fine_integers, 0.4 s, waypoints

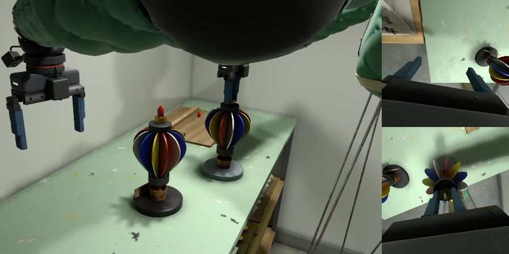R 519 44 261, 0 0 -100, 0 -100 0, 28. L 579 621 291, 0 0 -100, 0 -100 0, 110. Base. Camera 14 948 547, 55 -76 -35, -80 -60 6
51948,4434,26110,-31406,-66,65,2826,57857,62059,29096,31378,-53,-69,11000,0,0,0

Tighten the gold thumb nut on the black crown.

52024,4356,26139,-31374,1482,88,25,57858,62051,29084,31392,-42,-45,11000,-3,0,-1
